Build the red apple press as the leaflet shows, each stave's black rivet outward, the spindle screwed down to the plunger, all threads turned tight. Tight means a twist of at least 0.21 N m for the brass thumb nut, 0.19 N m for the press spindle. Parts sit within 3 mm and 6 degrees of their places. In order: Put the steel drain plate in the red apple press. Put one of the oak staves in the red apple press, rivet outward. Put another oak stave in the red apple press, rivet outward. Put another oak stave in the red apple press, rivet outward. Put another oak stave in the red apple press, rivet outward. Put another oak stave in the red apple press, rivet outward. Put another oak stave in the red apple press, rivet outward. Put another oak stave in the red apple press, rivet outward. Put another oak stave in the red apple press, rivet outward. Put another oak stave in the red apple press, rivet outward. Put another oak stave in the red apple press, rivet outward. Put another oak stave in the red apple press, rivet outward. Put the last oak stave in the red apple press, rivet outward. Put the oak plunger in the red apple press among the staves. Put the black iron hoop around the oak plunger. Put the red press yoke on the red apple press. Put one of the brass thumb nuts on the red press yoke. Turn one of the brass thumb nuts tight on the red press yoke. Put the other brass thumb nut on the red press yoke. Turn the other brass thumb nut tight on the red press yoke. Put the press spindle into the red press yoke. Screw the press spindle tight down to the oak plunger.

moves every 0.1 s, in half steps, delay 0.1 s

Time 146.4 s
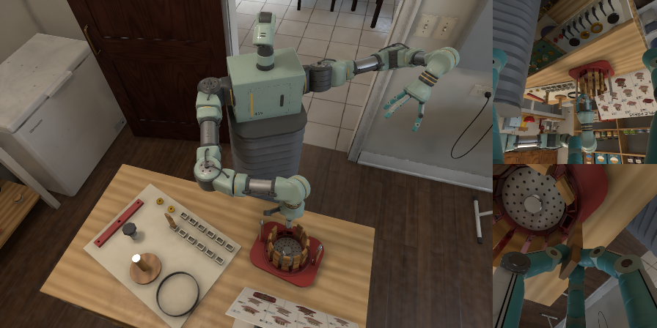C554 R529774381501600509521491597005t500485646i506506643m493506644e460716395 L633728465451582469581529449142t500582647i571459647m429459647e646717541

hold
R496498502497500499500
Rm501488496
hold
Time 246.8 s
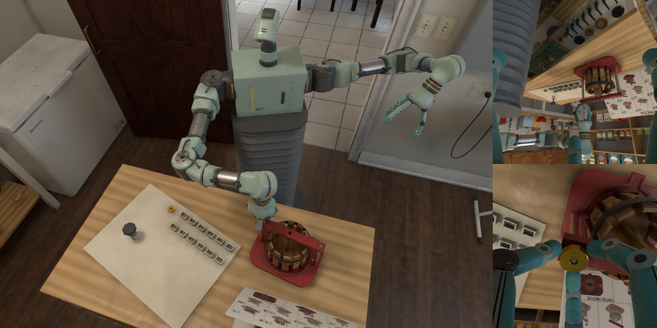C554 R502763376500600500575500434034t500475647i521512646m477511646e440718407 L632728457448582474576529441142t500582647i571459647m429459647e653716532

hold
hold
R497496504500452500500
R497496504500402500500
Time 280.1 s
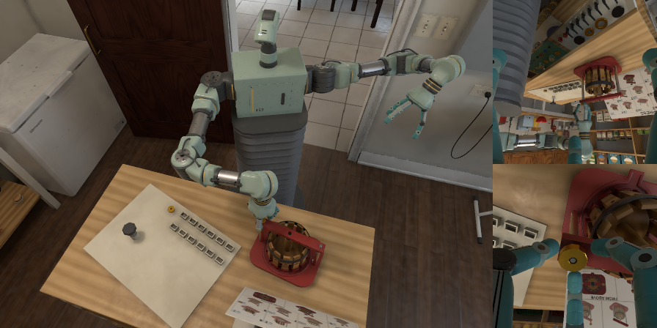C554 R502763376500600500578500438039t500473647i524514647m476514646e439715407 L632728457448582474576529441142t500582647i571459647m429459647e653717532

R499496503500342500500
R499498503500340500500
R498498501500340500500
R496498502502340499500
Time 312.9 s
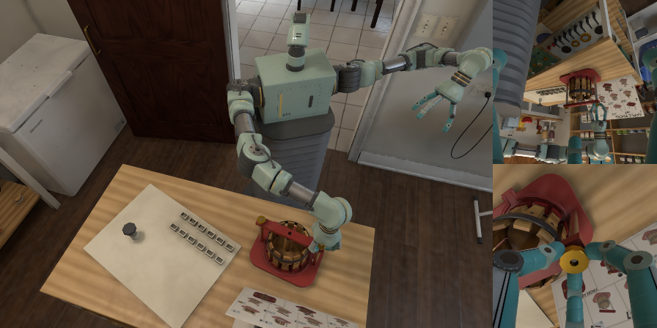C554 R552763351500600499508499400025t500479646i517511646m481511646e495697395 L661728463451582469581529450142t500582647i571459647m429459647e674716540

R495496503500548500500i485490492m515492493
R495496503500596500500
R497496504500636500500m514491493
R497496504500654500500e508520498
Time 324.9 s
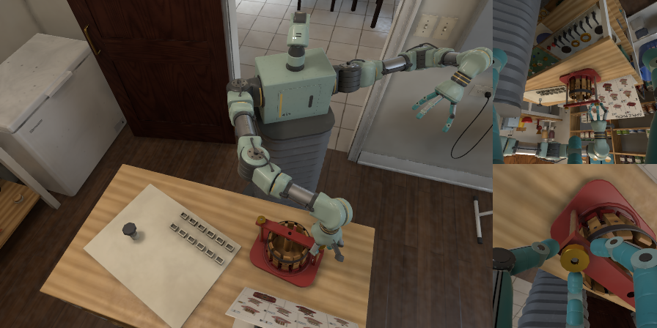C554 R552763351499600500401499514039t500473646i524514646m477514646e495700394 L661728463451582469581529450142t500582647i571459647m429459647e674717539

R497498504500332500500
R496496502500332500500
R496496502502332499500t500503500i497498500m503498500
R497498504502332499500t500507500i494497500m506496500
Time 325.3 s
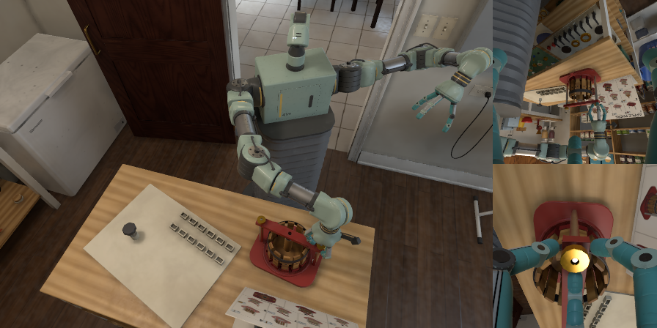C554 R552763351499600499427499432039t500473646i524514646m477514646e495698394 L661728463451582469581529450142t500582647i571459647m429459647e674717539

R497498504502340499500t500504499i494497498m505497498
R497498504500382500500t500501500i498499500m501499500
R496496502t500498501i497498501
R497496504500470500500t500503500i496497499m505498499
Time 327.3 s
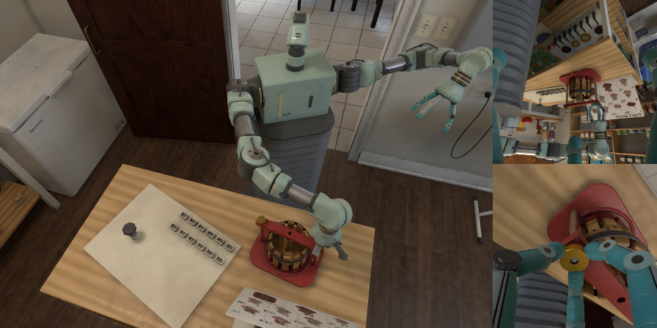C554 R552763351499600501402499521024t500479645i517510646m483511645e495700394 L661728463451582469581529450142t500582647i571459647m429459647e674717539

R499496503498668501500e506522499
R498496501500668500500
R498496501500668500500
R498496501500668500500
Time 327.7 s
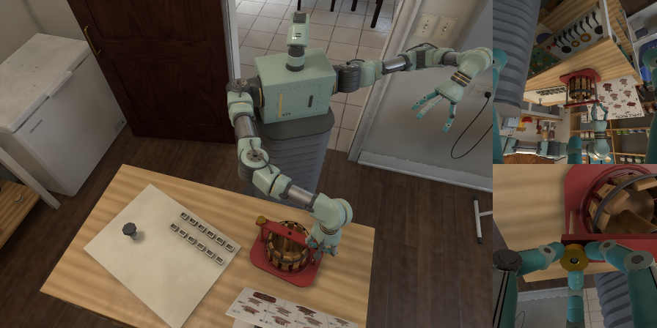C554 R552763352499600501455499589024t500479645i517510646m484511645e495703394 L661728463451582469581529450142t500582647i571459647m429459647e674717539

R496496502498666501500
R496496502498666501500
R496496502498668501500i480489488m517486489
R496496502500668500500
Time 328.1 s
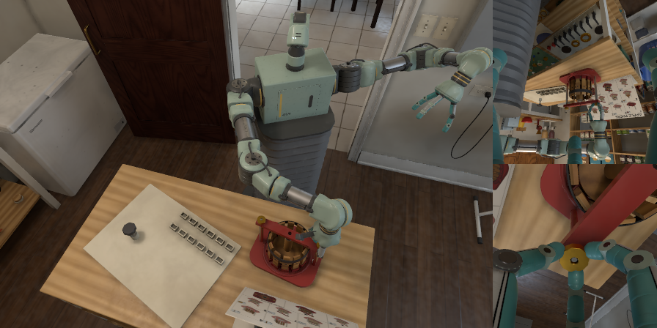C554 R552763352500600501541499591024t500479645i518510646m484511645e495706394 L661728463451582469581529450142t500582647i571459647m429459647e674717539

R496496502500668500500e509528500
R496496502500668500500 Le502496495
R496498502500668500500
R496496502500668500500t500512495i485492492m513489493
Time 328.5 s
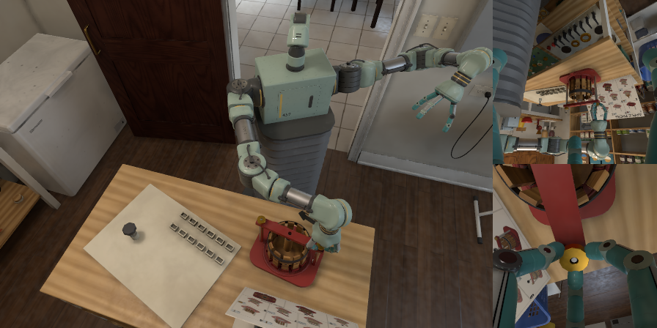C554 R552763351500600501597500526024t500479646i517510646m483510645e495709393 L661728463451582469581529450142t500582647i571459647m429459647e674717539

R496498502500668500500t500504499i495497498m505496498
R496496504500660500500t500499500i501500500m500501500
R496498504500618500500t500498500i502501500m499501500
R497498504500570500500t500497500i502502500m497501500
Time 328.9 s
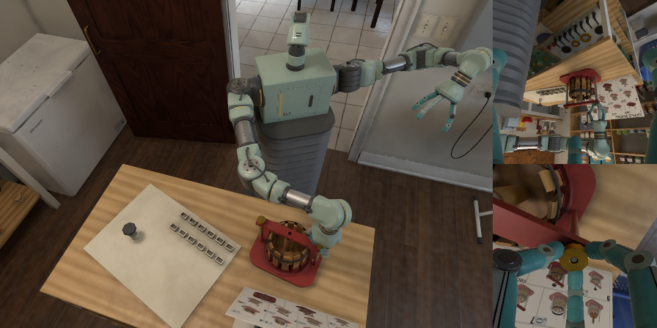C554 R552763351501600500581500441026t500478646i518510646m483511646e495712393 L661728463451582469581529450142t500582647i571459647m429459647e674717539

Ri502502500
hold
Rm499500499
hold
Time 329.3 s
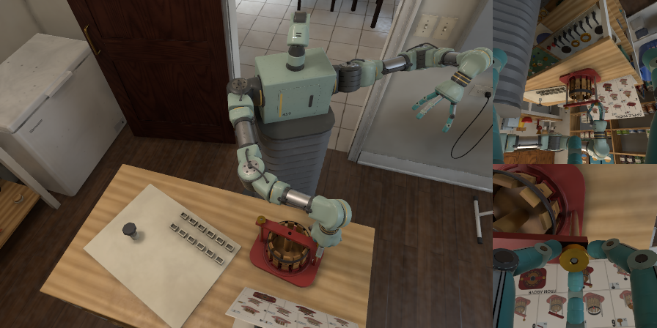C554 R552763351500600500559500420032t500475646i521512646m480512646e495714393 L661728463451582469581529450142t500582647i571459647m429459647e674717539

R497498504500492500500
R496496502500452500500
R496496502500404500500t500499500i501501500m499500501e505490502
R496496502499366498500
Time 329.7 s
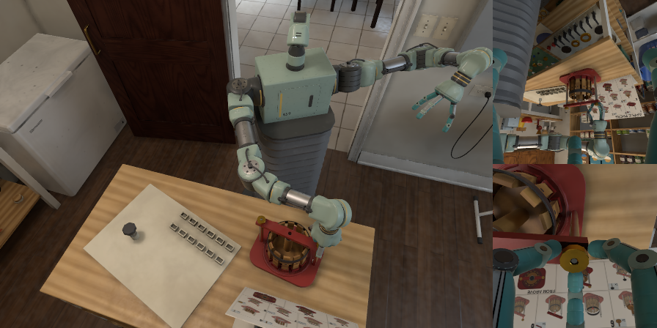C554 R552763351500600500564500423033t500475646i521513646m479513645e495713393 L661728463451582469581529450142t500582647i571459647m429459647e674717539

R496498502499348498500t500498500i502501500m498501501
R497496504499342498500m498501501
R497496504500338500500i502500500
R497496504500338500500
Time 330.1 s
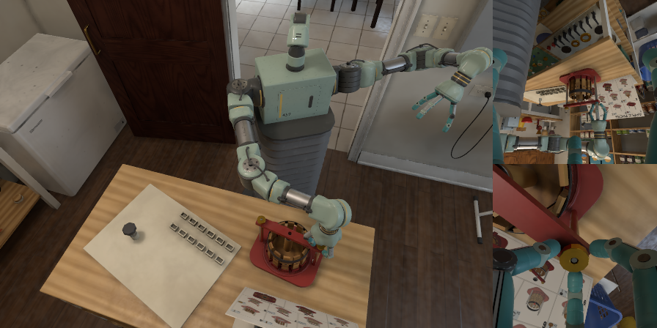C554 R552763351501600500599499486036t500474646i522514646m478513646e495711393 L661728463451582469581529450142t500582647i571459647m429459647e674717539

R497498504500338500500
R496496502500338500500m499500500
R496496502500338500500
R496496502500338500500
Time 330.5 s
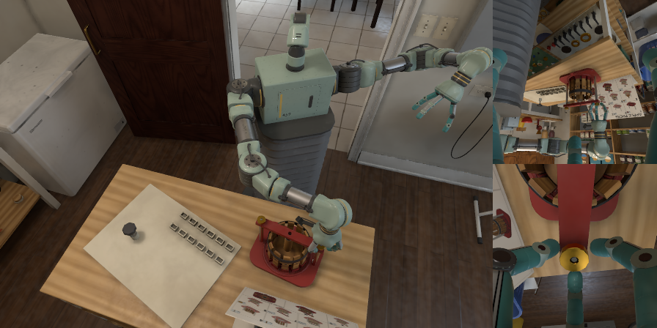C554 R552763351500600501575500566038t500473646i524513646m477514646e495707393 L661728463451582469581529450142t500582647i571459647m429459647e674717539

R496496502500338500500
R497498504500338500500
R497496504502336499500e508494503
R497498504502336499500
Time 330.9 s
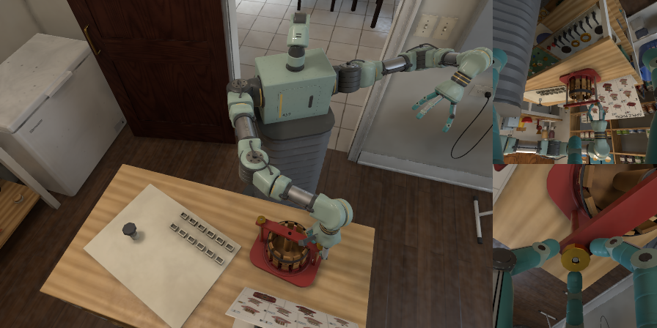C554 R552763351499600500498500600038t500473646i524513646m476514646e495703394 L661728463451582469581529450142t500582647i571459647m429459647e674717539

R497496504502336499500
R496498502499338498500
R495498503499338498500
R496498502499338498500
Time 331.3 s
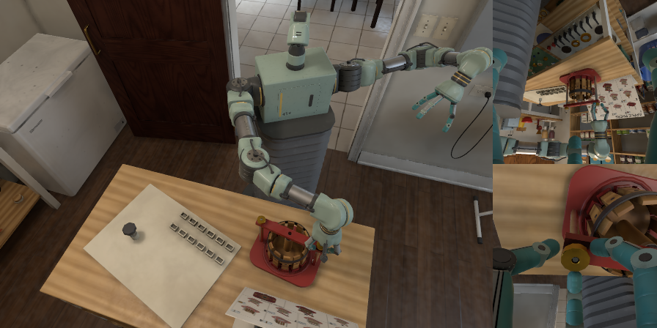C554 R552763351499600501422499563038t500473646i524513646m476514646e496702394 L661728463451582469581529450142t500582647i571459647m429459647e674716540

R496496502500338500500
R497496504500338500500
R497496504500338500500
R497498504500338500500
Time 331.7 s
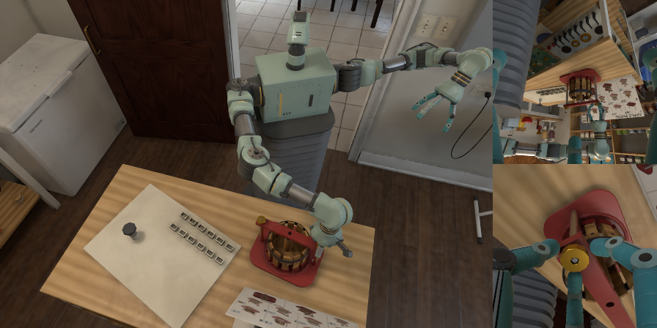C554 R552763351499600500402499482038t500473646i524513646m476514646e495699394 L661728463451582469581529450142t500582647i571459647m429459647e674716540

R496498502502338499500t500503500i497499500m503498500
R496498502502336499500t500504500i492496500m504498500
R496498502500344500500i496498500m504498500
R497498504500384500500t500504500i496498500m504498500
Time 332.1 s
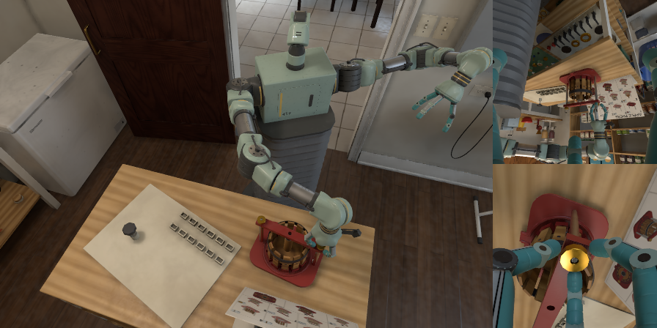C554 R552763351500600500450499414034t500475646i522512646m478512647e496697394 L661728463451582469581529450142t500582647i571459647m429459647e674716540

Rt500499500i497498500m504498500
Rt500502500i497498499m504498499
Rt500507497i490494495m511494495
Rt500508497
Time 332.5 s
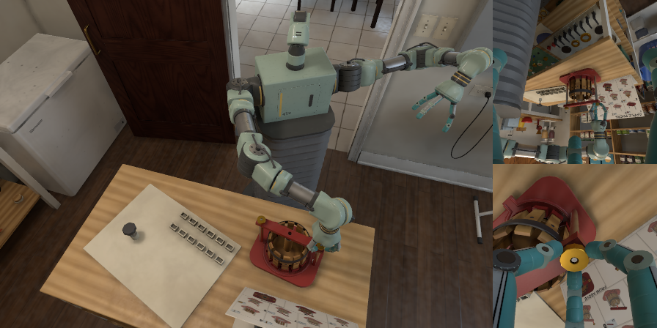C554 R552763351500600499497499400029t500477646i518511647m480511647e496696394 L661728463451582469581529450142t500582647i571459647m429459647e674716540

Rt500508496i489493494m511494494
R497496504500508500500t500511495i485491492m515492492
R497496504499550498500t500518491i477486485m524487485
R497496504499598498500t500520490i475485483m526485483
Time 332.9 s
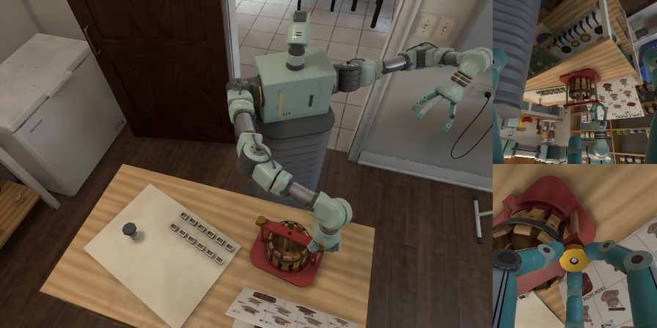C554 R552763351500600499498499400025t500479646i517510646m482510646e496696395 L661728463451582469581529450142t500582647i571459647m429459647e674716540

R497494504500638500500
R497494504500656500500i476485484
R497494504500664500500
R498494505498666501500t500522488i473483480m528483480
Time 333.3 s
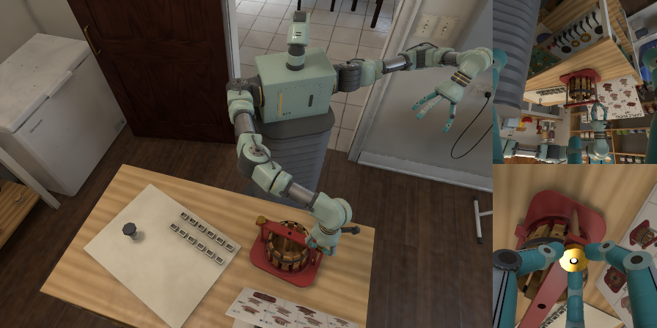C554 R552763351500600500442500418024t500479645i516510645m483511646e496697394 L661728463451582469581529450142t500582647i571459647m429459647e674716540

R498494505498668501500t500525486i470481477m531481477
R497494504500668500500t500528484i467480473m533479473
R499494503500668500500
R499494503500668500500t500527484e507518501
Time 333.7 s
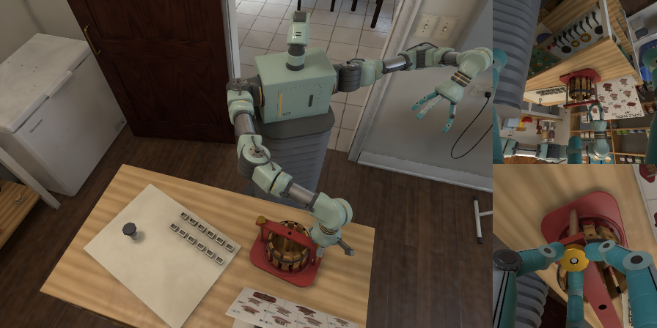C554 R552763351499600500400499493023t500480645i516510645m483511645e496698394 L661728463451582469581529450142t500582647i571459647m429459647e674716540

R499494503498668501500i467479473
R499494503498668501500
R499494503498668501500
R499494503500668500500
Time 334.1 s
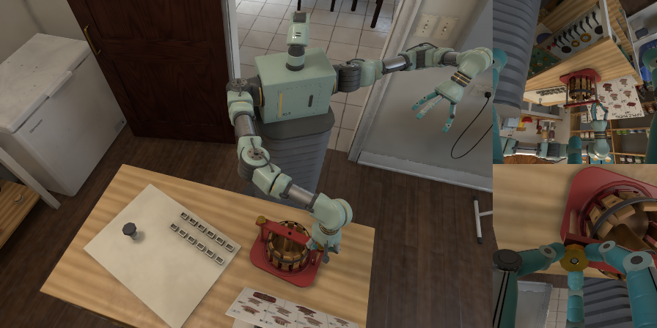C554 R552763351499600501432499573023t500480645i516511645m483511645e495701394 L661728463451582469581529450142t500582647i571459647m429459647e674717540

R498494501500668500500
R498494501500670500500e504520500
R496494502498670501500
R496494502498668501500
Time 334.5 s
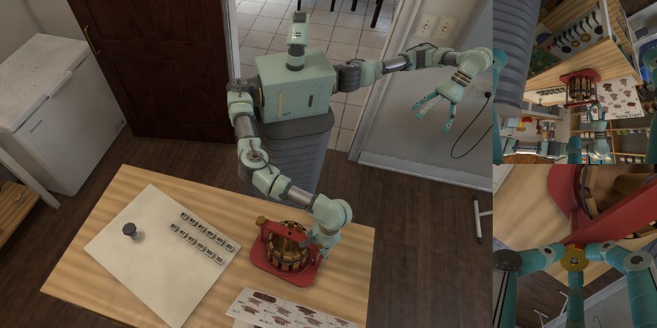C554 R552763352500600501515499599023t500480645i516511645m483511645e495703394 L661728463451582469581529450142t500582647i571459647m429459647e674716540

R496494502498668501500
R496494502500668500500
R496494502500668500500t500525486i469481476m529479477e504528500
R496494502500662500500t500520489i473485482m523481483 Le502496495
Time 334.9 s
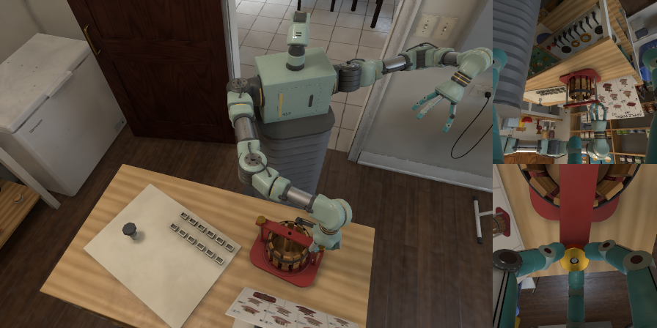C554 R552763351500600500586500551023t500480645i517509645m484512645e495706393 L661728463451582469581529450142t500582647i571459647m429459647e674716540

R496494504500620500500t500523487i469484478m524478480
R496494506500572500500t500526485i463485473m526476477
Rt500527483i457487469
Ri457489470m525476477
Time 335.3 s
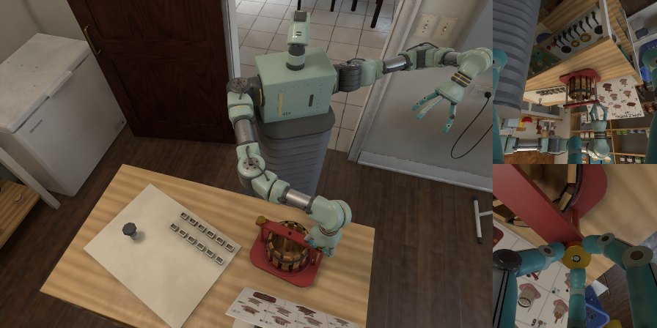C554 R552763351501600500599500483024t500480645i522504646m487512644e494709393 L661728462451582469581529450142t500582647i571459647m429459647e674716540

Ri460491472m527474476
Rt501526485i461492473m528473475
R498496501500506500500
R496496502500534500500i460493472m528472474
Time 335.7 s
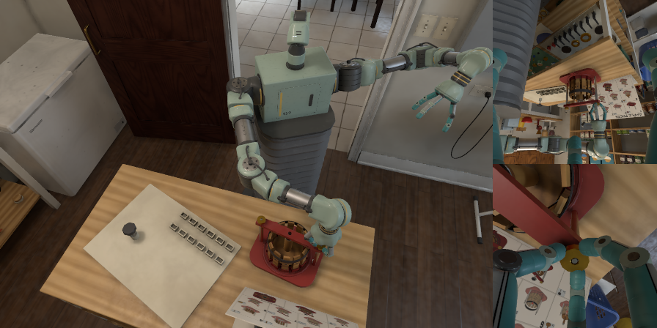C554 R552763352500600500598500478023t500481644i519503645m485513645e494710393 L661728463451582469581529450142t500582647i571459647m429459647e674716540

R496496502500560500500
R496494502500560500500t501526485i459495472m527471474
hold
Rt501526485i459499473m524467474
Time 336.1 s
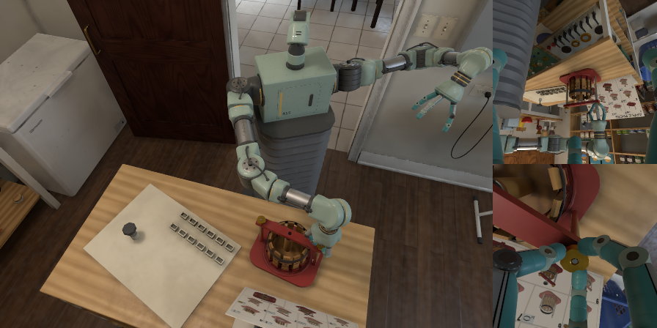C554 R552763352500600500591500458022t500481644i518501645m486515645e494711393 L661728463451582469581529450142t500582647i571459647m429459647e674716540

Rt501526485i458500473m524466474
Rt501526485i458501473m523465474
Rt501526485i458502472m523464473
Rt501520489i465500479m521471479
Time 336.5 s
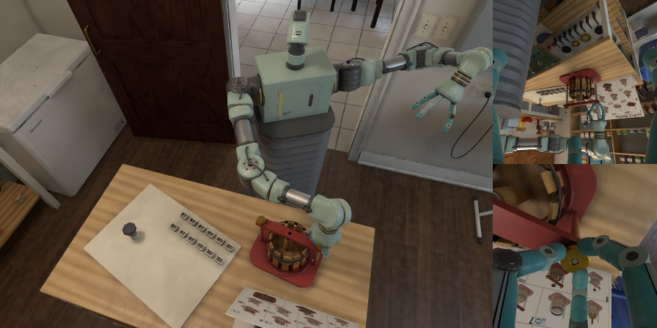C554 R552763352500600500587500451022t500481644i518501645m486515645e494711393 L661728463451582469581529450142t500582647i571459647m429459647e674716540

Rt500507497i487498495m507489496
Rt500499500i501500500m500501500
Rt500498500i502501500m498501500
Rt500497500i502503500m497501500
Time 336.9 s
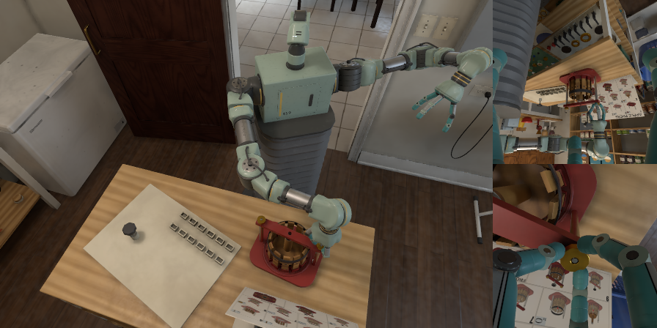C554 R552763351500600500587500451026t500479645i521500645m486516645e494711393 L661728463451582469581529450142t500582647i571459647m429459647e674716540

Rt500497500i502503500m496501500
Ri501503500
Rt500499499
Rt500501499
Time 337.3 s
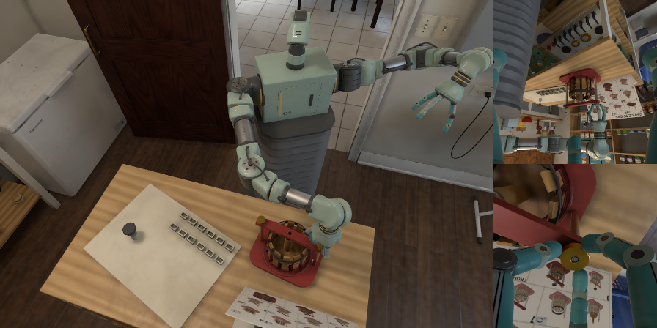C554 R552763351500600500587500450032t500476645i523503645m482517645e494711393 L661728463451582469581529450142t500582647i571459647m429459647e674716540

hold
R497494504t500497501i505505500m495501500
R489462505500498500500t500486502i512512501m486504501
R472430507500492500500t500484502i512514501m484504501
R426424513499480498500t500487501i509512501m487503501
R375440523500468500500
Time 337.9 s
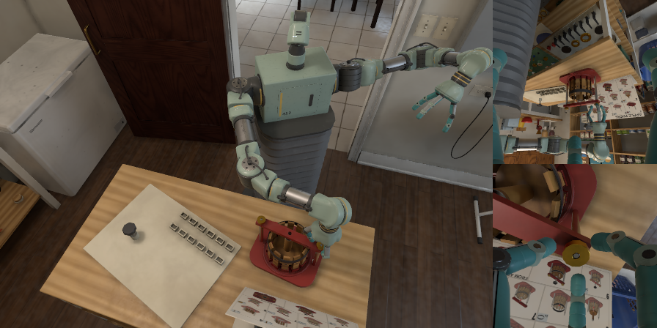C554 R551759352500600500587500451052t500466646i532513646m472520646e493708393 L661728463451582469581529450142t500582647i571459647m429459647e674716540

R334468530500458500500m497500500
R316484535500454500500
R310498535502452499500t500499500i500501500
R312506536502452499500
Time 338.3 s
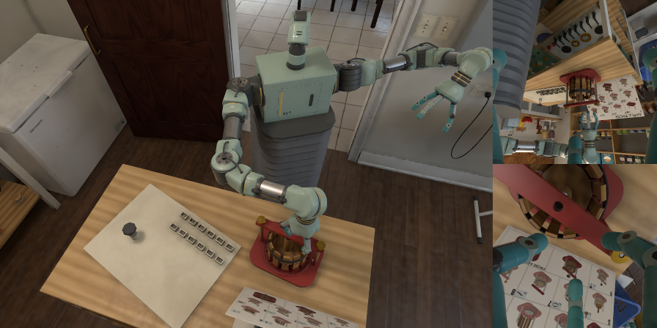C554 R530752355500600499595499469065t500460646i536519647m465521646e471704394 L661728463451582469581529450142t500582647i571459647m429459647e674716540

R313516538503452501500
R315522537501452502500m499500500
R315526537501452502500
R313530538500452500500
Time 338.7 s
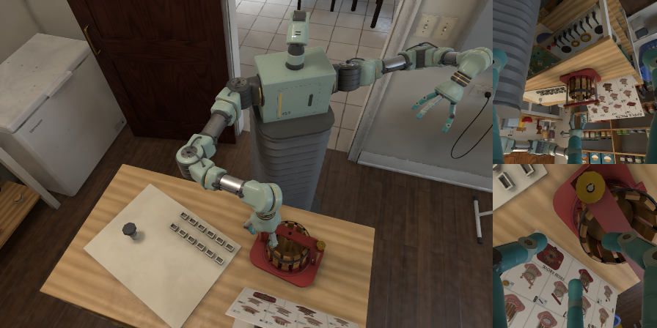C554 R501754360501600500600499494065t500459646i535520647m465521646e444704401 L661728463451582469581529450142t500582647i571459647m429459647e674716540

R312534536502452499500
R312538536502454499500
R315540537503454501500
R317540536501452502500
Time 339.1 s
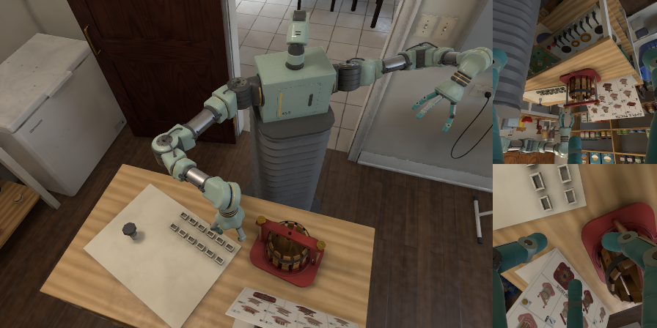C554 R473759365501600500598499520066t500459646i535520647m464521646e423706415 L661728463451582469581529450142t500582647i571459647m429459647e674716540

R317540536500452500500
R317542536500452500500
R317542536500452500500
R317544536498452501500
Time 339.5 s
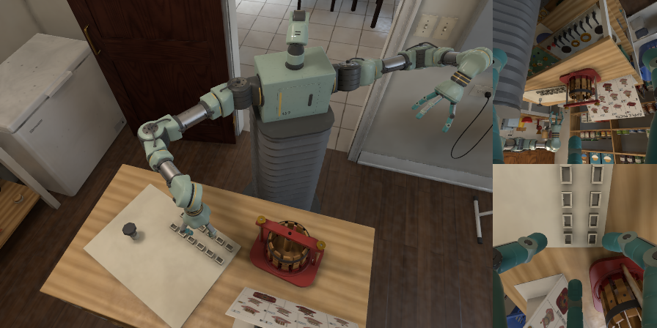C554 R444766370501600501590499544066t500459646i535520647m464521646e408708431 L661728463451582469581529450142t500582647i571459647m429459647e674716540

R319544535498452501500
R319546535498452501500
R319546535499452503500
R319546535499452503500
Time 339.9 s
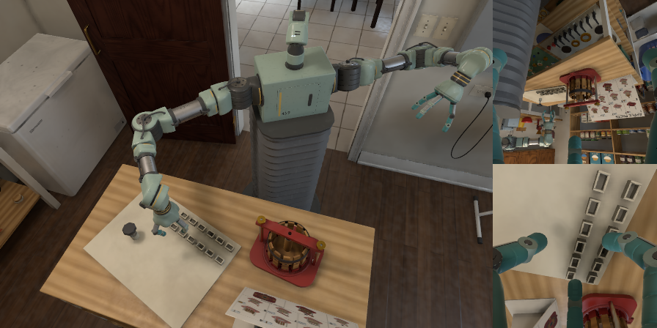C554 R416773375501600501576499565066t500459646i535520647m464521646e401710444 L661728463451582469581529450142t500582647i571459647m429459647e674716539

R319546535499452503500
R321548536500452500500
R327550535500454500500
R345550531498458501500
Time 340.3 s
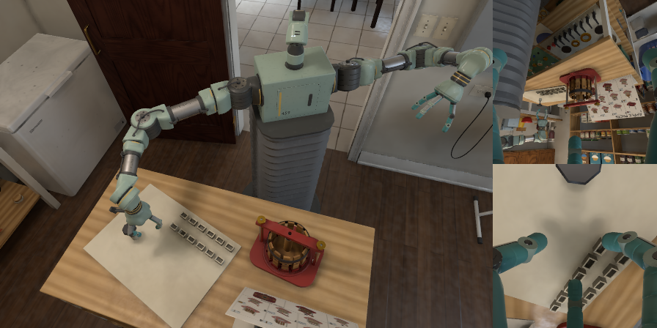C554 R388781380501600501557499582066t500459646i535520647m464521646e399712448 L661728463452582469581529450142t500582647i571459647m429459647e674716539

R390538522499470503500
R437520514
R474506506499492503500
hold
